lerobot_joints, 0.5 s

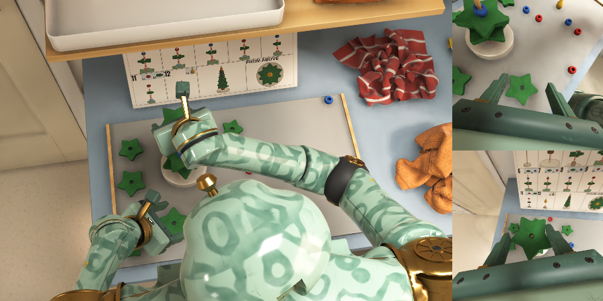R joints 51 -1 -64 102 50 -117 92, 472 90 261, 62 20 -76, 31 -95 0, 66. L joints -11 25 -19 119 59 -72 -16, 330 121 66, 33 -55 -76, -85 -52 0, 73. Torso joints 392. Base. Camera -66 71 1333, 39 -6 -92, -15 -99 0
{"right_j1.pos": 50.5, "right_j2.pos": -1.1, "right_j3.pos": -64.0, "right_j4.pos": 101.9, "right_j5.pos": 50.0, "right_j6.pos": -117.1, "right_j7.pos": 91.7, "right_grip.pos": 60, "left_j1.pos": -10.6, "left_j2.pos": 24.9, "left_j3.pos": -19.5, "left_j4.pos": 118.9, "left_j5.pos": 59.3, "left_j6.pos": -71.7, "left_j7.pos": -15.7, "left_grip.pos": 66, "t1.pos": 392.2, "forward.pos": 0.0, "left.pos": 0.0, "turn_left.pos": 0.0}

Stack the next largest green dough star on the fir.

{"right_j1.pos": 48.3, "right_j2.pos": 1.4, "right_j3.pos": -68.9, "right_j4.pos": 98.2, "right_j5.pos": 42.6, "right_j6.pos": -106.3, "right_j7.pos": 89.4, "right_grip.pos": 59, "left_j1.pos": -10.6, "left_j2.pos": 24.9, "left_j3.pos": -19.5, "left_j4.pos": 118.9, "left_j5.pos": 59.3, "left_j6.pos": -71.7, "left_j7.pos": -15.7, "left_grip.pos": 66, "t1.pos": 392.2, "forward.pos": 0.0, "left.pos": 0.0, "turn_left.pos": 0.0}
